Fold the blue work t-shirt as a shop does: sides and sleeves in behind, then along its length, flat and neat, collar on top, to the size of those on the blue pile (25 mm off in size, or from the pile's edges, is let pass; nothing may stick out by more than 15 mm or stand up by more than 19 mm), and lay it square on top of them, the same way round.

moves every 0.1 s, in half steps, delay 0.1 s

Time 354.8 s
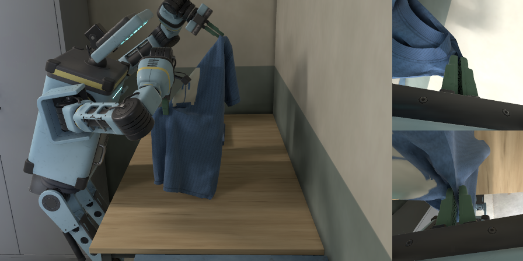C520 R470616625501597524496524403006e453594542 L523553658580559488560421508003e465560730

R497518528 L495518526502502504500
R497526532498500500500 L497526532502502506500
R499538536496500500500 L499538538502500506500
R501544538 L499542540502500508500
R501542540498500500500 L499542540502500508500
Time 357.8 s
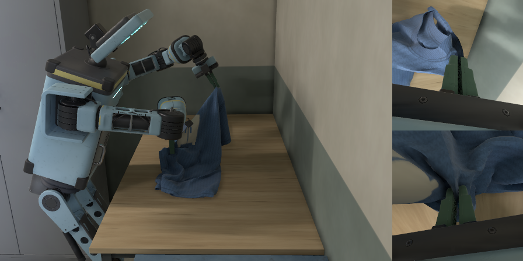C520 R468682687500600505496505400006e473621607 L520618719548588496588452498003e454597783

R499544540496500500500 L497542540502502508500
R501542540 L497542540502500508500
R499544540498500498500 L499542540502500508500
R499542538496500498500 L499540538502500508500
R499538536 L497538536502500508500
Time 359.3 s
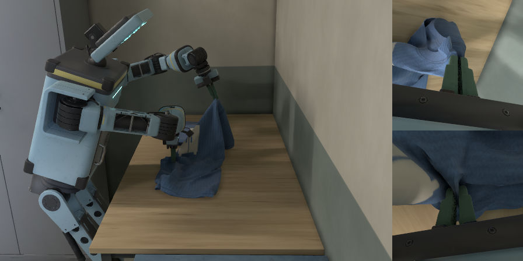C520 R468699703500600501496501400006e467630626 L520635735538593498592462495003e447604790

R500500500498500500500
hold
hold
hold
hold
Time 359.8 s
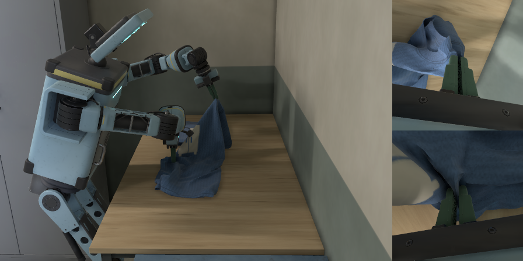C520 R468699703500600500496500400006e467629627 L520635735538593498592462495003e447604790

hold
hold
hold
hold
hold
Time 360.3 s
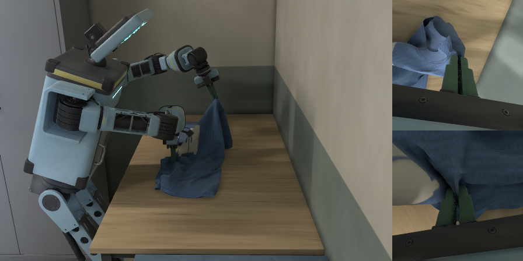C520 R468699703500600500496500400006e467629627 L520635735538593498592462495003e447604790

R500500500500500500507
R500500500500500500520
hold
R500496498
R498478496
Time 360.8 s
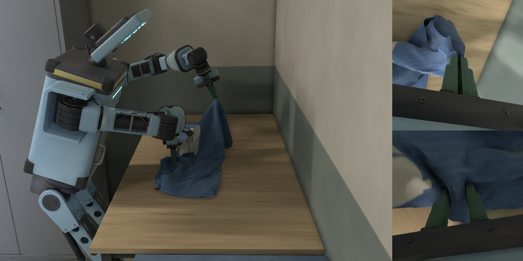C520 R468699703500600500496500400026e467629627 L520635735538593498592462495003e447604790

R498458494500500500504
R496450494
R498448494e510468494
R496448494e510468496
R498450490498500500504e510472490
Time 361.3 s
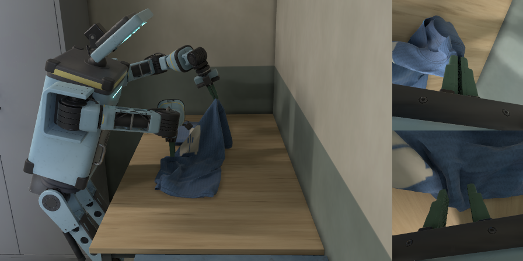C520 R467689702500600500497500400030e469624624 L520635735538593498592462495003e447604790

R505466462498494502500e515480464
R516478431500486502500
R519486415500482500500
R519488413500482500504
R519486417500482500500
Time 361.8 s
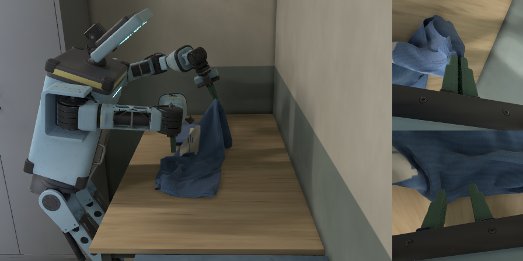C520 R470680689500600500505500400034e473619611 L520635735538593498592462495003e447604790

R519484417500484502500
R517484417500484502500e501482418
R519488417498482500500e497480422
R524494431498476500500e494486436
R528500445500470502503e492492448
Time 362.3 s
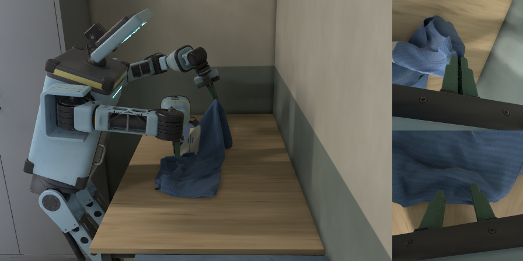C520 R475677666501600500521500402038e474615588 L520635735538593498592462495003e447604790

R528504451500466502500
R528504451500466500500
R530502451500466500500
R530504451500466500500
R530504451500466500500
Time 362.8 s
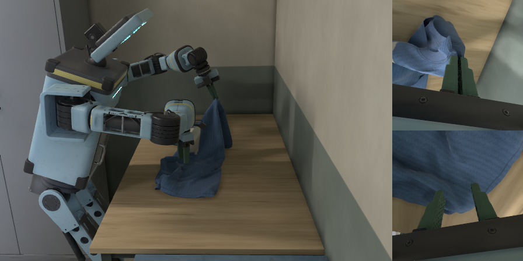C520 R483677652500600500550500413041e471614575 L520635735538593498592462495003e447604790

R530504451500466500500
R530502451500466500500
R530502451500466500500
R530502451500466500500e487490466
R530504451500466500500e487490468
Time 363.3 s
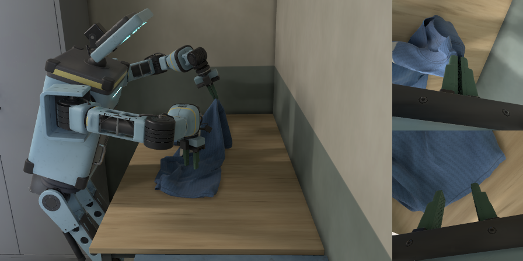C520 R492678638500600500575500434041e468613565 L520635735538593498592462495003e447604790

R531504453500466500500
R529504453500466500500
R528504451500466500500
R528502451500466500500
R530502451500466500500
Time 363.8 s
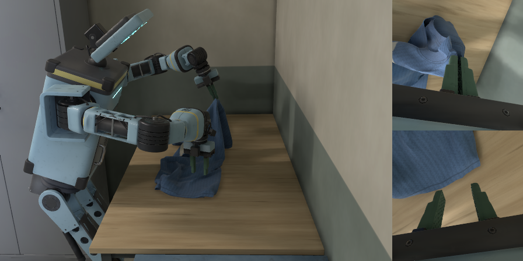C520 R500679625500600500592500461041e464612557 L520635735538593498592462495003e447604790

R530504451500466500500
R530504451500466500500
R529502455502468498500e489492482
R517502473502480498500
R506500490
